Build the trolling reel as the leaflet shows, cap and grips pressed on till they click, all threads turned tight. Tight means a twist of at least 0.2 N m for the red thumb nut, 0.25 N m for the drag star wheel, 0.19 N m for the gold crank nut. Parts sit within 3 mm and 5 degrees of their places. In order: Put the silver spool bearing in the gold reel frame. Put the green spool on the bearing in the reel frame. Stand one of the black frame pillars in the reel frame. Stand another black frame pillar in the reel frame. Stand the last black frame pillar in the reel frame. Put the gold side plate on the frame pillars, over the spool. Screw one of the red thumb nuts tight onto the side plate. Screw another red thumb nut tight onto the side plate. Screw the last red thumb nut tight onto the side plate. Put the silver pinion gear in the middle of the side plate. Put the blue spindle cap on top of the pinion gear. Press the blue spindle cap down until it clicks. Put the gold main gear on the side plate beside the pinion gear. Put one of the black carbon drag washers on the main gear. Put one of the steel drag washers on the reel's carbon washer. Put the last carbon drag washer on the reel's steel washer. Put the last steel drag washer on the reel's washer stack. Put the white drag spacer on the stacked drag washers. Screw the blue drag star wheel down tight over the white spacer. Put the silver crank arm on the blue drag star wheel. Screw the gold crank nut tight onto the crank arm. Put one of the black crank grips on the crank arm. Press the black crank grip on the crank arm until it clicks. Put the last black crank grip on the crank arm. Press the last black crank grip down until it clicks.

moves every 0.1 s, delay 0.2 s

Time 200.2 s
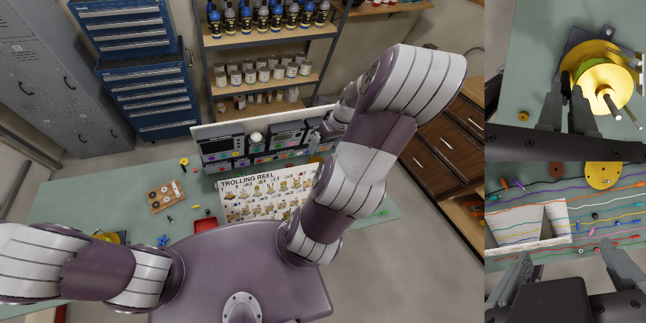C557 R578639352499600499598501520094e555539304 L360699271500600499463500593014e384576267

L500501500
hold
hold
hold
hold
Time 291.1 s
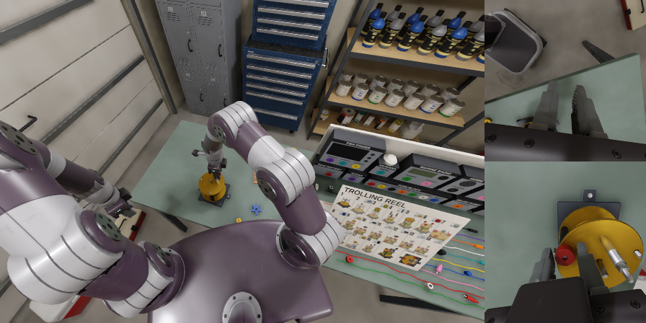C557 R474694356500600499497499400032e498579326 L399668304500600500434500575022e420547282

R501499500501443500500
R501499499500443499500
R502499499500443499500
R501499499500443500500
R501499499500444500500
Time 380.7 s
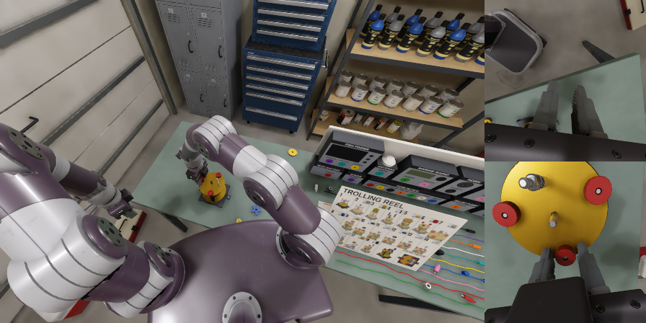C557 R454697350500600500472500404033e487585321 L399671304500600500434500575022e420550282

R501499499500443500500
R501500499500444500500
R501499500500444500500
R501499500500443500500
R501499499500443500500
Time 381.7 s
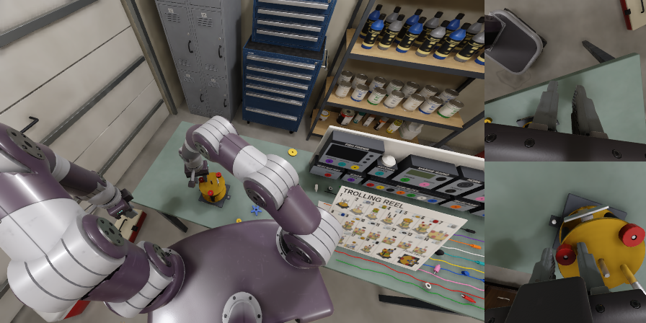C557 R454697350500600500597500526032e487585320 L399671304500600500434500575022e420550282

R501499499500443500500
R501499499501443500500
R501499499501444500500
R501499499501444499500
R502499499501443499500
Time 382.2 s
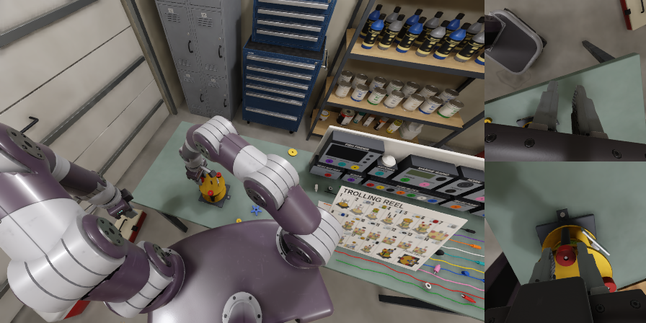C557 R454697350500600500525500597032e487585320 L399671304500600500434500575022e420550282

R502499499500443500500
R501499500500444500500
R501499500501444500500
R501499499501443500500
R501499499500443500500
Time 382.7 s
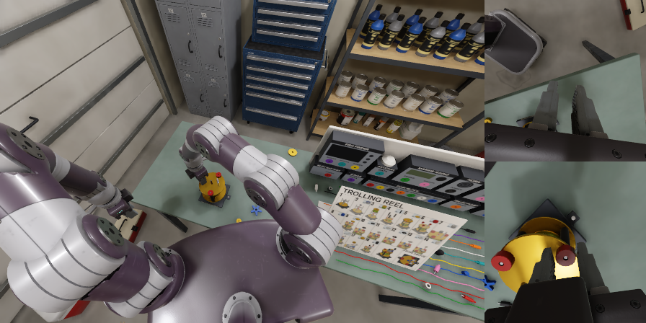C557 R454697350500600500428500570032e487585320 L399671304500600500434500575022e420550282

R501499499500443500500
R501499499501448500500
R501499499501467500500
R502499499500488500500
hold
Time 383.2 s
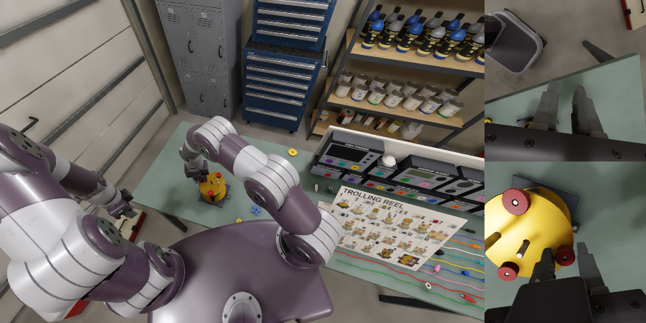C557 R454697350500600500402500478032e487585320 L399671304500600500434500575022e420550282

hold
R501500500500500500483
hold
R501499499
hold
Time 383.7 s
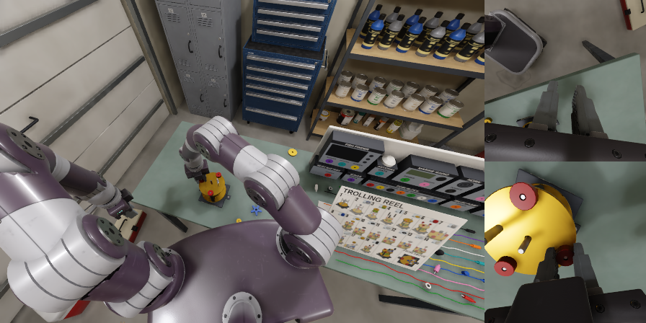C557 R454697350500600500404500473024e487585320 L399671304500600500434500575022e420550282

R501499499500504500500
R501499499500524500500
R501499499500545501500
R501499499500555501500
R501499499500556501500
R501499499500556501500
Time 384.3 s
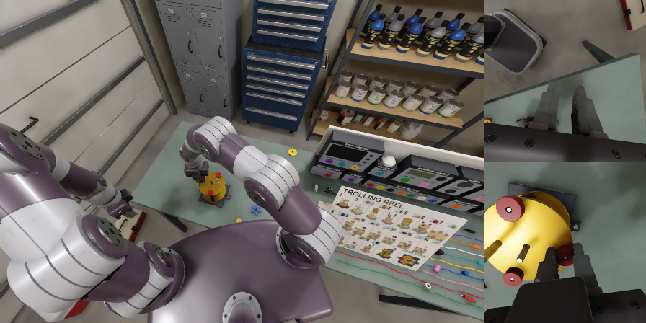C557 R454697350500600500400500507023e487585320 L399671304500600500434500575022e420550282

R501499499500557501500
R501499499500557501500
R501499499500557501500
R501499499500556501500
R501499499500556501500
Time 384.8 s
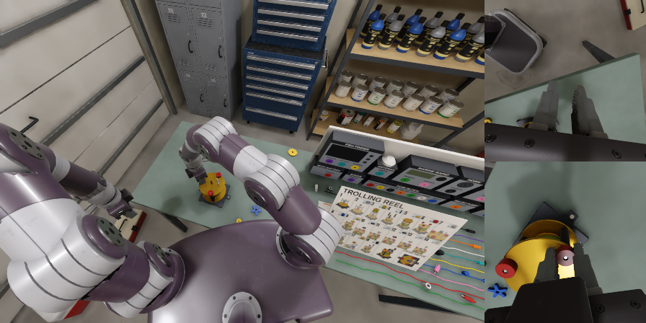C557 R454697350500600500457500590023e487585320 L399671304500600500434500575022e420550282

R501499499499557501500
R501499499499557501500
R501500499499557501500
R501500499499557501500
R501500499499556501500
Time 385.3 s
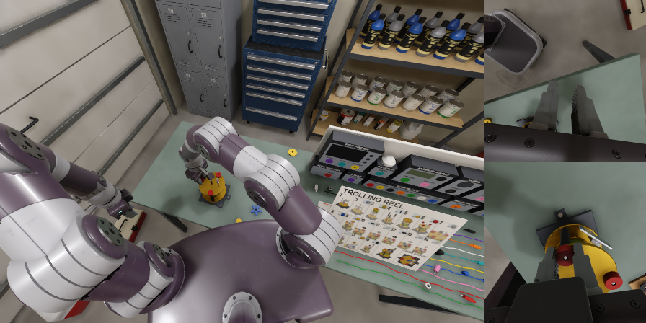C557 R454697350501600500557499582023e487586320 L399671304500600500434500575022e420550282

R501500499500556501500
R501500499500557501500
R501500499500557501500
R501500499500557501500
R500500499500556501500
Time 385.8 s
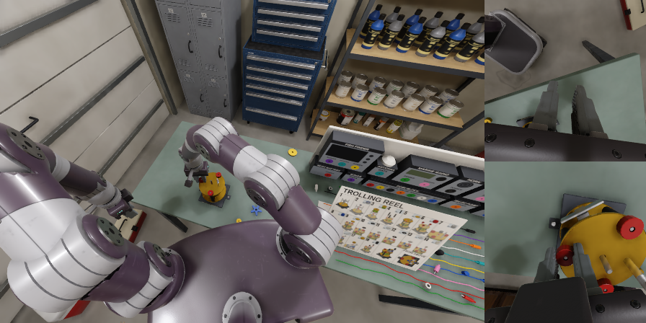C557 R454697350501600500600499490023e487586320 L399671304500600500434500575022e420550282

R500500499500557502500
R500500499500557502500
R500500499500557501500
R500500499500556501500
R500500499500556501500
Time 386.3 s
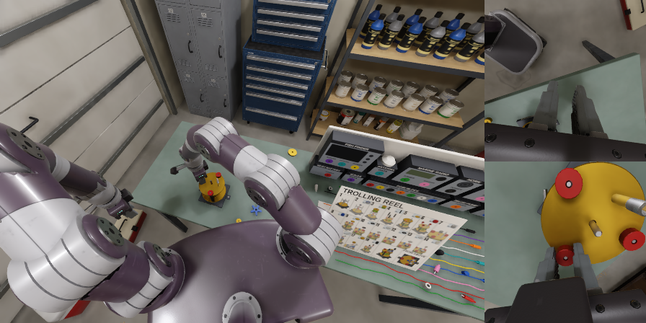C557 R454697350500600499540499408023e487586320 L399671304500600500434500575022e420550282

R500500499500553501500
R500500499500534501500
hold
hold
hold
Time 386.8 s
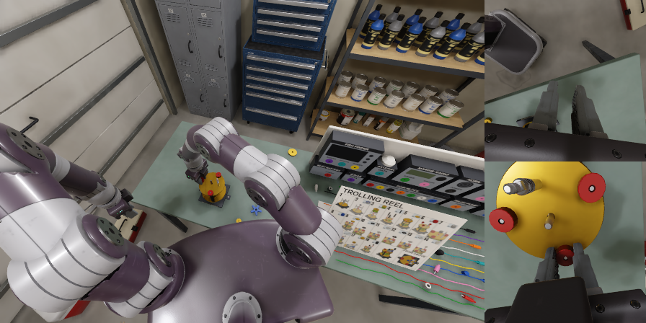C557 R454697350500600500452500412023e487586320 L399671304500600500434500575022e420550282

R500500499500476500510e498498502 Le500500499
R500500499500452500509
R500500499500442500500
R501499499500442500500
R502498499500443500500
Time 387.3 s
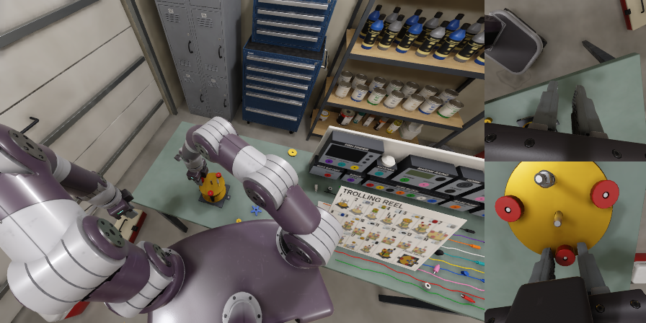C557 R454698350500600500482500402032e486586321 L399671304500600500434500575022e420550282

R502498499500443500500
R502499500500442500500
R501499500500443500500
R501499499500443500500
R501499499501442500500
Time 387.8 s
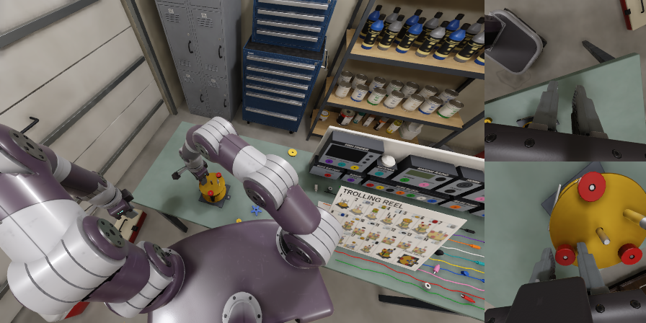C557 R454698350500600499584499447032e486586321 L399671304500600500434500575022e420550282

R501499499501442500500
R501499499500443500500
R501499499500443500500
R502500499500443500500
R501499499501443499500
